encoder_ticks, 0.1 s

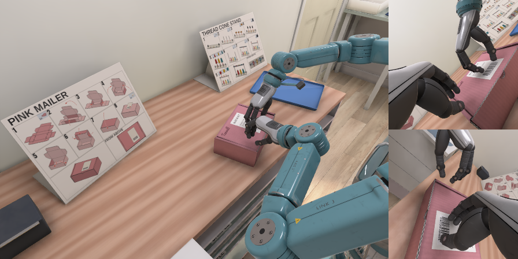R joints 78 27 -84 83 92 -52 -30, 508 -28 97, 0 0 -100, 17 99 0, 31, tips 15 24 124, 21 70 125, 4 70 125. L joints 41 36 -69 132 -11 -82 68, 449 85 120, 42 -7 -91, -89 15 -42, 16, tips 15 -31 124, 21 -63 126, 5 -63 125. Torso joints 327. Base. Camera 172 677 698, 51 -55 -65, -73 -68 0
2938,2350,1088,2996,3092,1454,1703,31,15,24,124,21,70,125,4,70,125,2515,2461,1262,3552,1921,1119,2823,16,15,-31,124,21,-63,126,5,-63,125,327,0,0,2048

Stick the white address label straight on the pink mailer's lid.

2924,2354,1085,3002,3083,1464,1703,31,15,24,124,22,70,125,4,71,126,2515,2461,1262,3551,1921,1119,2823,16,15,-31,124,21,-63,126,5,-63,125,327,0,0,2048
